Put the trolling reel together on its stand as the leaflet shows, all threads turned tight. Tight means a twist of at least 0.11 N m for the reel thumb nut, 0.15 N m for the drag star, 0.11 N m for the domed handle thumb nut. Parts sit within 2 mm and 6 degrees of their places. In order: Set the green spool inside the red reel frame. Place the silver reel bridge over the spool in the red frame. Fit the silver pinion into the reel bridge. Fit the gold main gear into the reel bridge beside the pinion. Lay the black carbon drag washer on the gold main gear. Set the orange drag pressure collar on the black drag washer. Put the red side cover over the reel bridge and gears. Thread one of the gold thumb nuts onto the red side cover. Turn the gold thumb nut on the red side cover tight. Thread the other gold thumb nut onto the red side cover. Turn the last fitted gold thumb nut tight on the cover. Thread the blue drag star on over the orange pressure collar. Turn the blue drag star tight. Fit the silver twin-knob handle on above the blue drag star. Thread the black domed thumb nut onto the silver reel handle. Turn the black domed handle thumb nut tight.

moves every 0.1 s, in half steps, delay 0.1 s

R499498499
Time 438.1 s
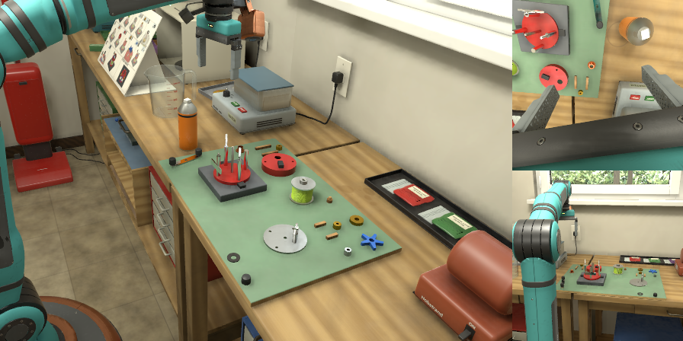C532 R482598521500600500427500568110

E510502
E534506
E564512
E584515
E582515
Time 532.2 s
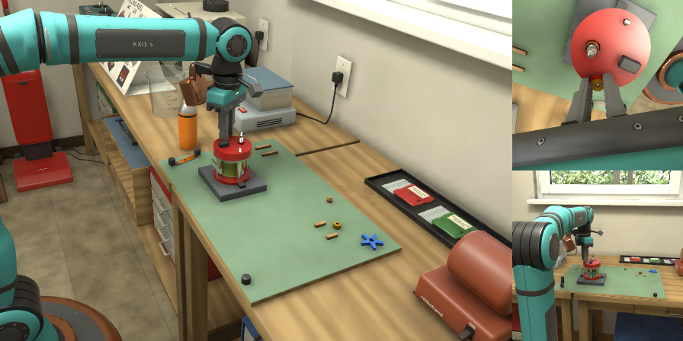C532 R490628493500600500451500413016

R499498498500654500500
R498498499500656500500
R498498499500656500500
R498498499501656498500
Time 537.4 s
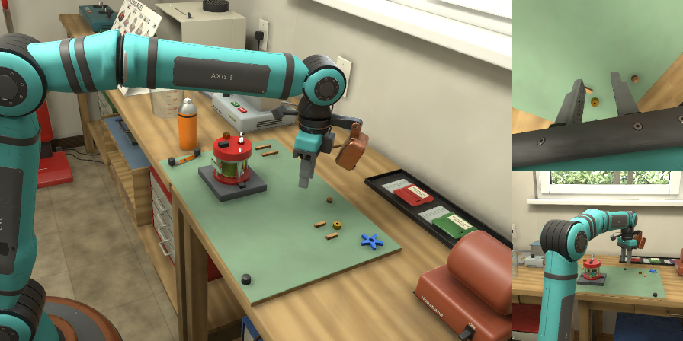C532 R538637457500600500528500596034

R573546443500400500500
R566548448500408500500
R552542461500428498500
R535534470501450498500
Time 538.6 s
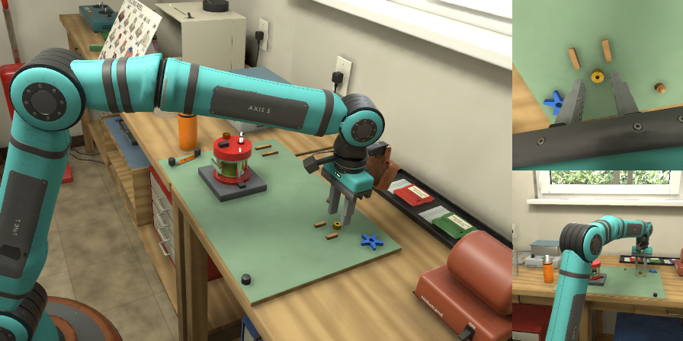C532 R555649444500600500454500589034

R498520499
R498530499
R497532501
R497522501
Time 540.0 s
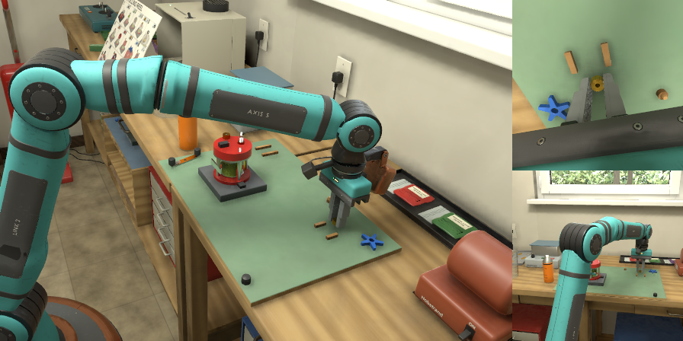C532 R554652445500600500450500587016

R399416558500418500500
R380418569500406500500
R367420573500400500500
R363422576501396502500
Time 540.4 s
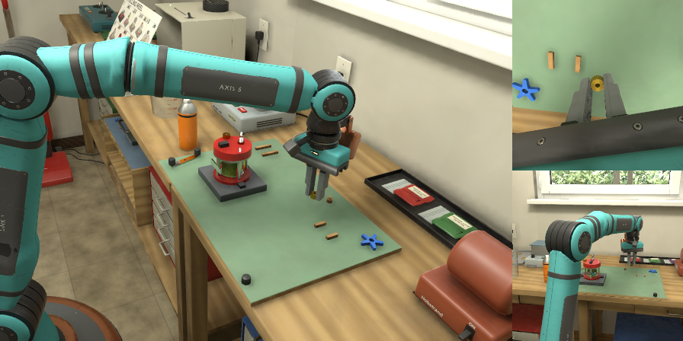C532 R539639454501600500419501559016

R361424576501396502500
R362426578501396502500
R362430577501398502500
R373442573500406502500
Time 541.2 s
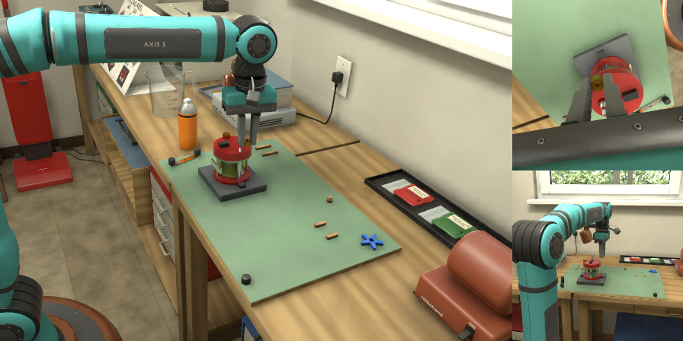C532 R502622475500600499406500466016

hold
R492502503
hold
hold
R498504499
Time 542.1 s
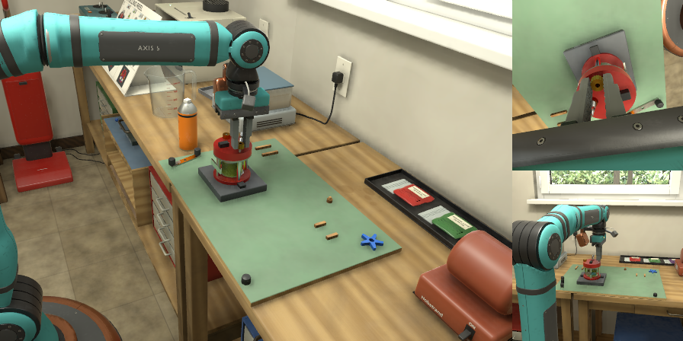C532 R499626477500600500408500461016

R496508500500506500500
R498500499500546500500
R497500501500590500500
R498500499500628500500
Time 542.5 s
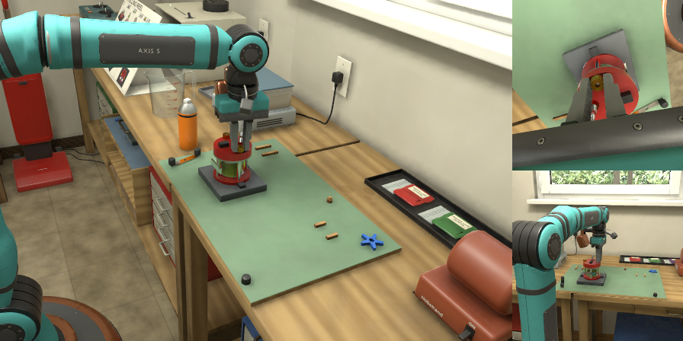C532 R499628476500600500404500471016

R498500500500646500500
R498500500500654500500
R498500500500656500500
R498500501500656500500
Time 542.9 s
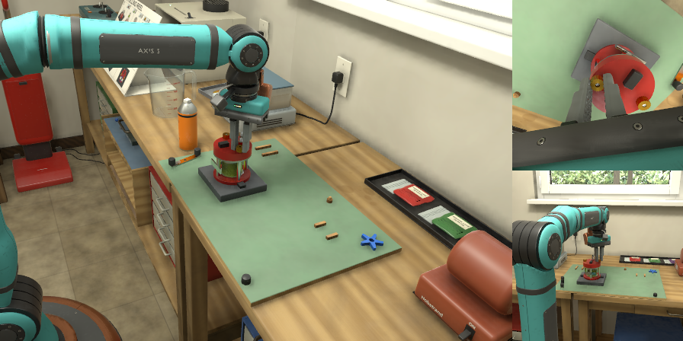C532 R499628476500600500410500544016

R497500499500656500500
R497500500500656500500
R497500501500656500500
R497500501500656500500
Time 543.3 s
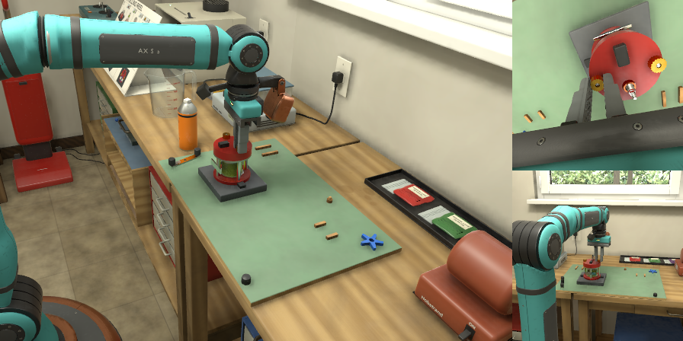C532 R499628476500600500471500596016

R498500500500656500500
R498500500500658500500
R498500500500658500500
R498500501500658500500
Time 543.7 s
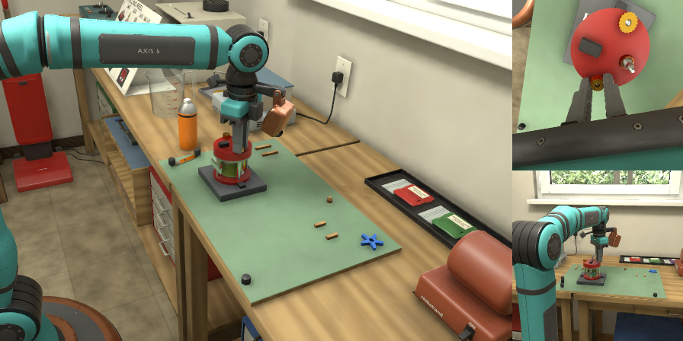C532 R499628476500600500551500586016

R497500500500656500500
R497500500500656500500
R497500501500656500500
R497500501500656500500
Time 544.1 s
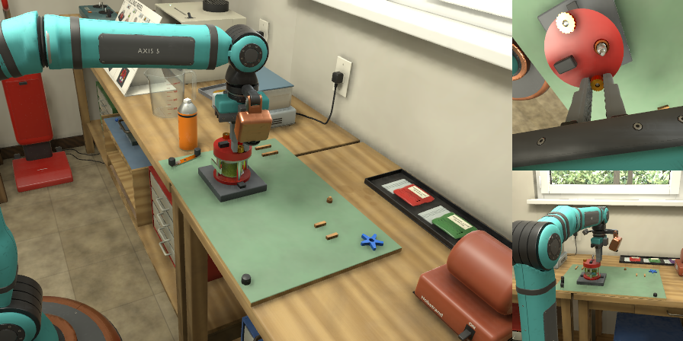C532 R499628476500600500598500520016

R498500502500656500500
R498500500500656500500
R498500501500650500500
R498500501500612500500
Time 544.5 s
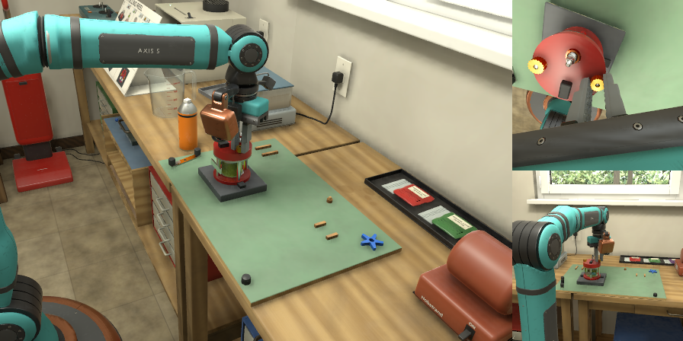C532 R499628476500600500581500442016

hold
hold
hold
hold
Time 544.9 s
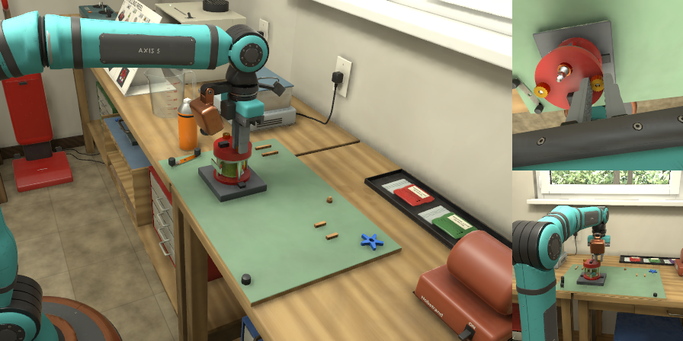C532 R499628476500600499554499416016

hold
R497500501503502499510
hold
hold
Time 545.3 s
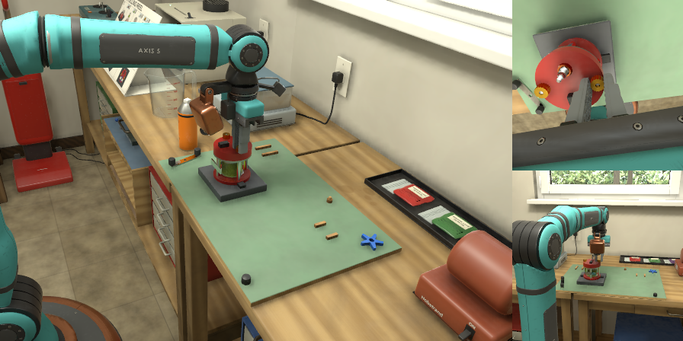C532 R499628477500600500553500415026

R498496499500500500500
R498496499500492500500
R498496499500454500500
R497496501500410500500
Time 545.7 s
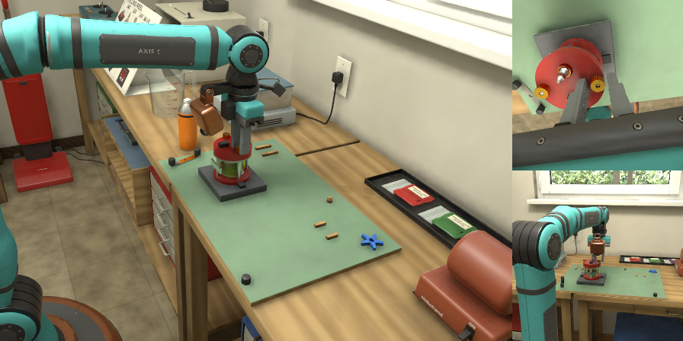C532 R499628477500600500555500416026

R497496500500374500500
R497496500500358500500
R497498500500352500500
R497498499500350500500
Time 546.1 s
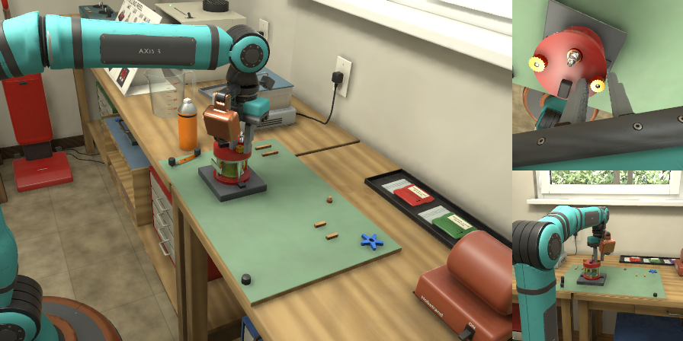C532 R499628477500600500593500464026

R498498499499348498500
R498498500500348498500
R496496499500348498500
R496496499500348500500
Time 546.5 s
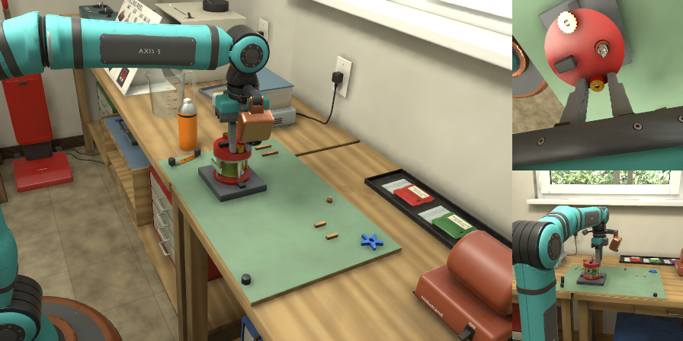C532 R499628477500600500586500552026

R497496498500348500500
R497498500500346500500
R497498500500346500500
R498498501500348500500
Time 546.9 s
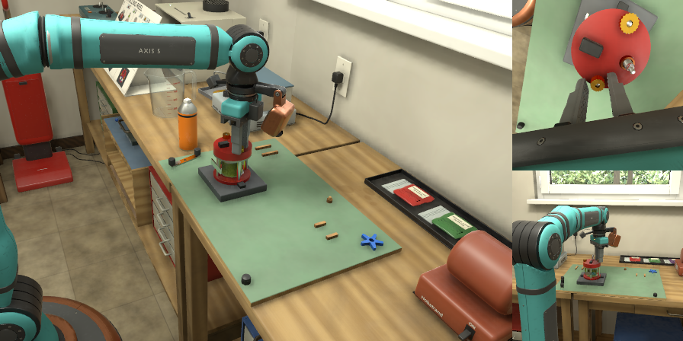C532 R499628476500600500531500595026

R498498498502348500500
R498498500502348500500
R498498500502348500500
R498496499500348500500
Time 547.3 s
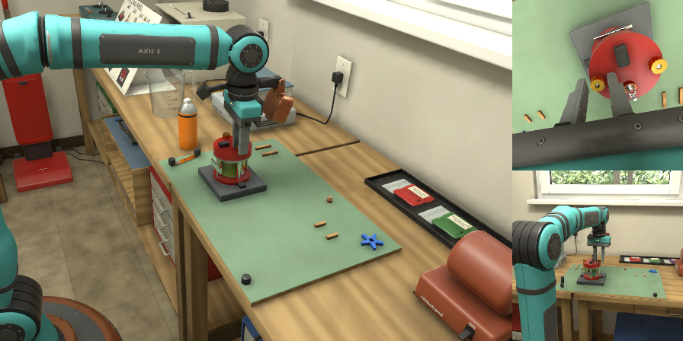C532 R499628476500600500452500588026

R498496499500348500500
R497496500500348500500
R497498499500348500500
R497498499500348500500
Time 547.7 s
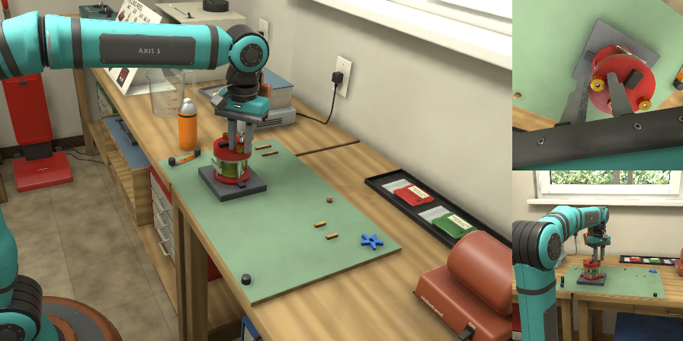C532 R499628476500600500403500526026

R498498500500348500500
R498498500500348500500
R498498500500350500500
R498498499500384500500
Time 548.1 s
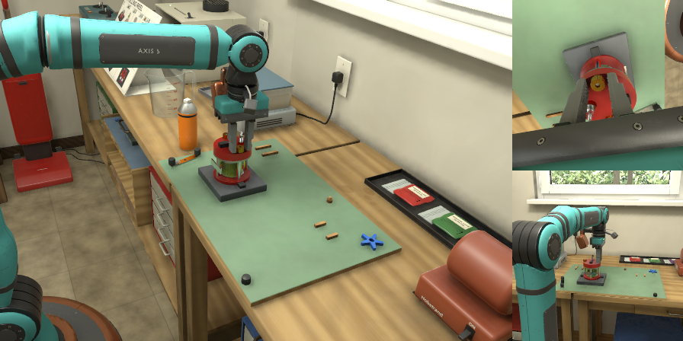C532 R499628477500600500415500448026

R497498500500428500474
R497498500
hold
hold
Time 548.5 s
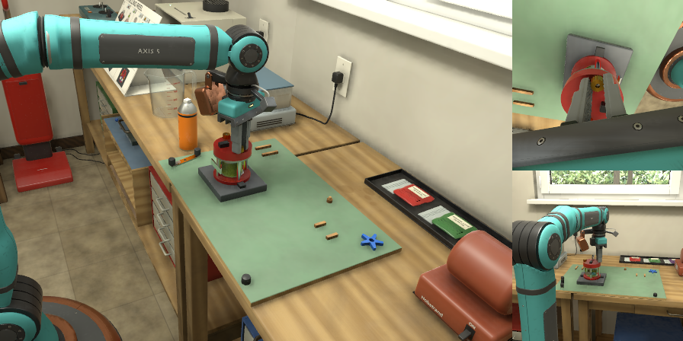C532 R499628476500600500443500418016

R497498499500502500500
R497498499500536500500
R497498499500580500500
R497498500500620500500
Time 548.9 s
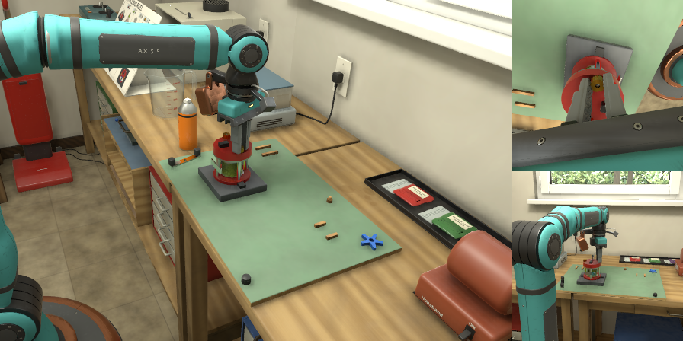C532 R499628476500600500437500422016

R497498500500640500500
R497498500500648500500
R497498501500650500500
R498498501500652500500
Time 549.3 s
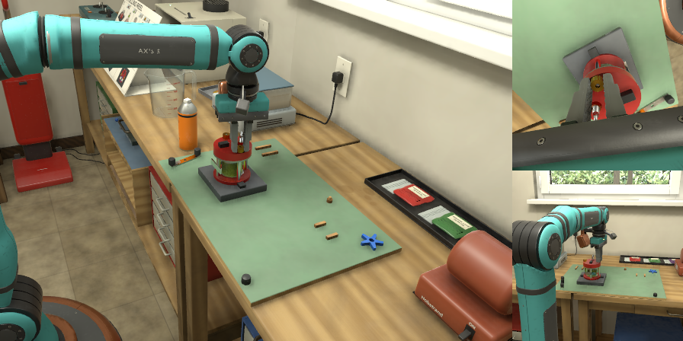C532 R499628476500600500401500484016

R498498500500652500500
R498498500500654500500
R498498501499652498500
R498498501499652498500
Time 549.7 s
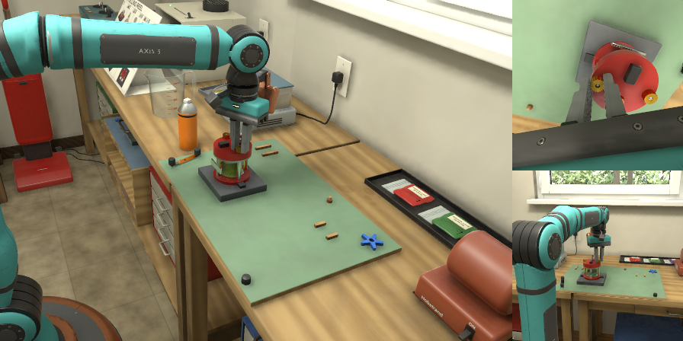C532 R499628476499600500420500560016

R497498500500652497500
R497498500501652498500
R498498499501652498500
R498498500500652500500
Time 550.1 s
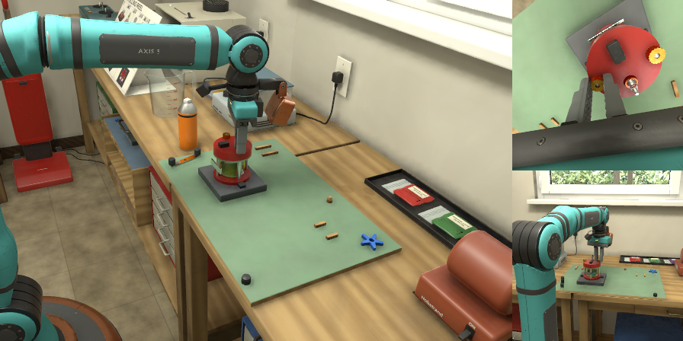C532 R499628476500600500499500600016

R498498500500654500500
R498498500500654500500
R498498501500652500500
R497498499500652500500
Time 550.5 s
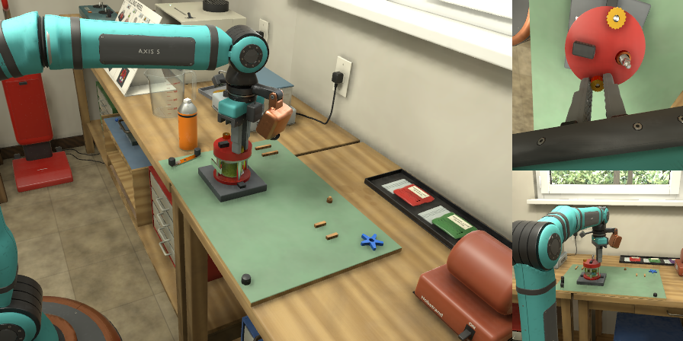C532 R499628476500600500565500576016

R497498500500652500500
R497498501500652500500
R498498499500652500500
R498498500500652500500
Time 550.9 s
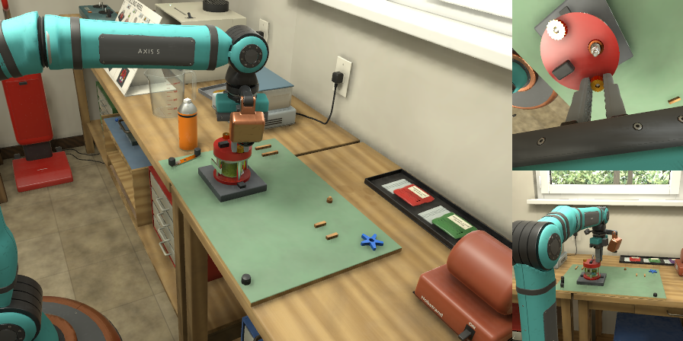C532 R499628476500600500600500506016

R498498500500652500500
R498498500500652500500
R497498499500624500500
R497498500500582500500
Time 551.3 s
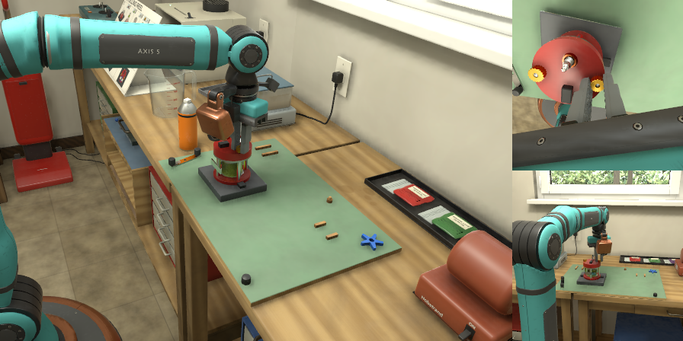C532 R499628476500600500567500426016

hold
hold
hold
hold
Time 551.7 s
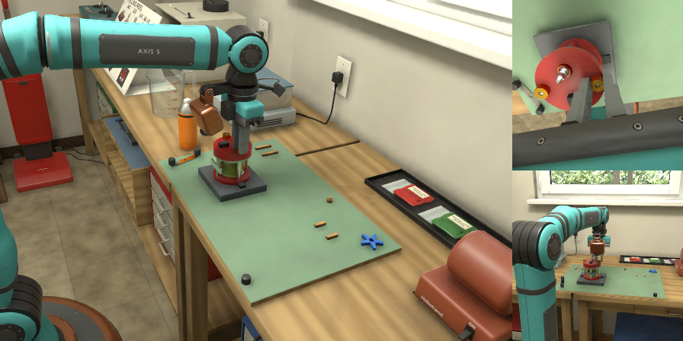C532 R499628476500600500553500415016

R497498501500500500510
hold
hold
hold
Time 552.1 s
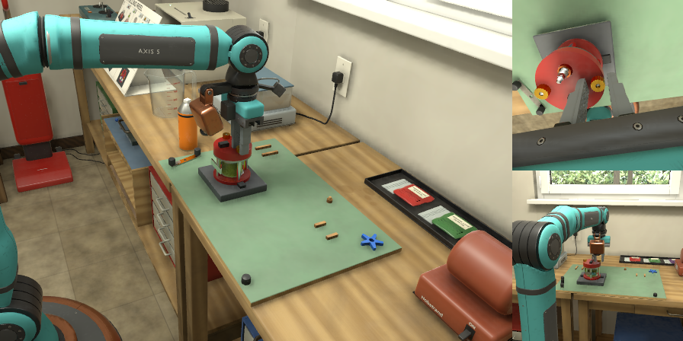C532 R499628477500600500553500415026

hold
R498496499500472500500
R498496499500428500500
R498496499500386500500
R497498500500362500500
R497498500500352500500
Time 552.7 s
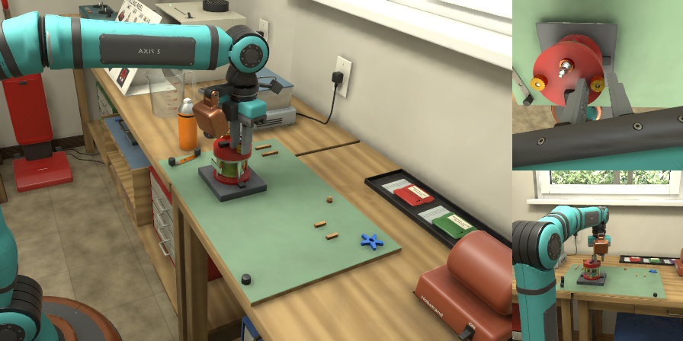C532 R499628477500600500574500433026

R497498499500350500500
R497498499500348500500
R496498499500348500500
R496498500500348500500
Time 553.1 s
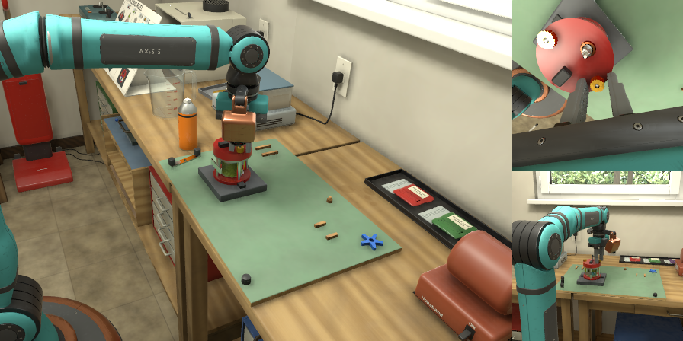C532 R499628477500600500600500506026

R496496499501348498500
R497496501501348498500
R497496500501348498500
R497498500500348500500
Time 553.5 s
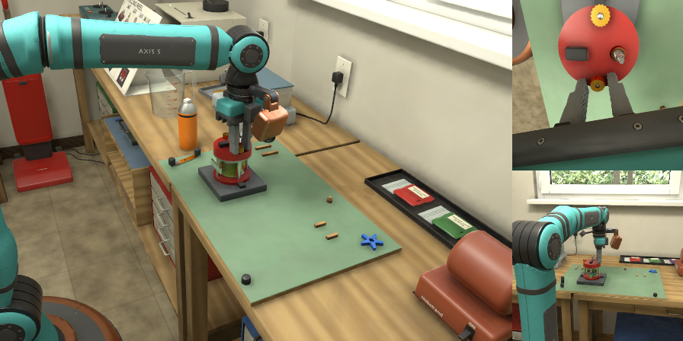C532 R499628476500600500556500583026

R497498499500348500500
R498498499500346500500
R498498498500348500500
R498498500500348500500
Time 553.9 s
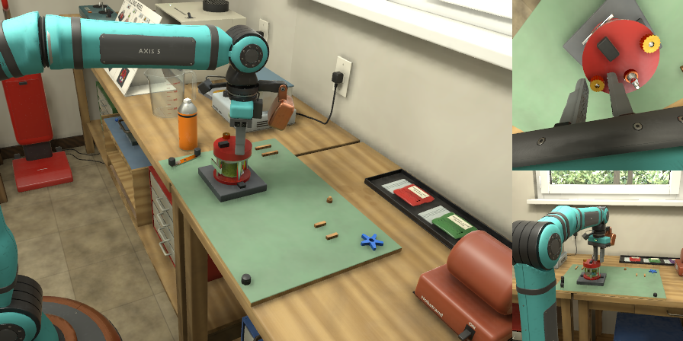C532 R499628477500600500489500599026

R498498499500348500500
R497496501500348500500
R497496500502348501500
R497496500501348502500
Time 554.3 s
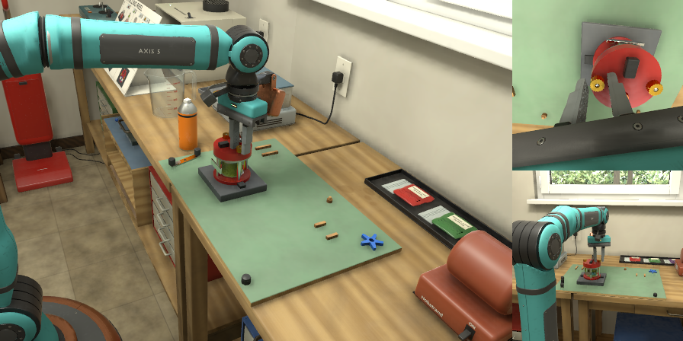C532 R499628477500600499420500560026

R497498499500348500500
R498498499500348500500
R498498498500348500500
R498498500500348500500
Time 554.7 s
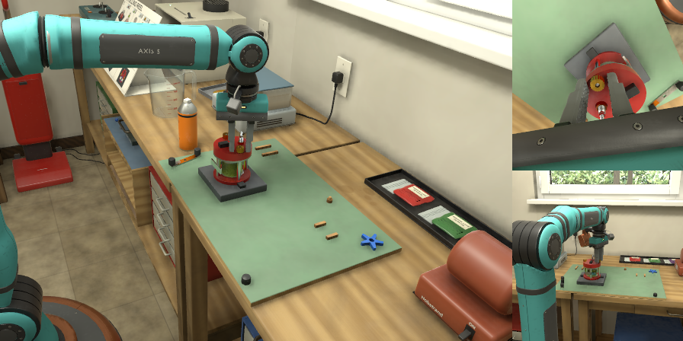C532 R499628477500600500401500484026

R498498499500368500500
R497498501500410500500
R497498500500452500474
hold
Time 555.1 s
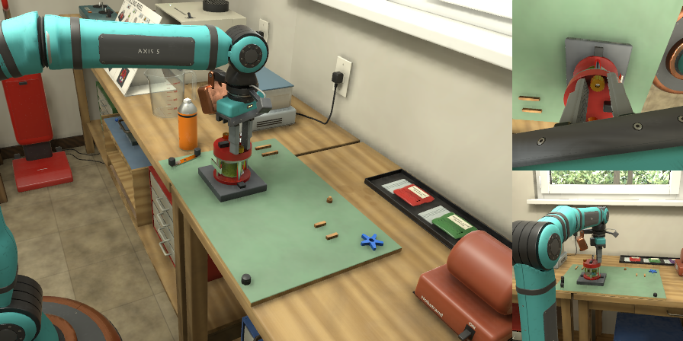C532 R499628476500600500437500423026

hold
hold
R497498499500520500500
R497498499500564500500
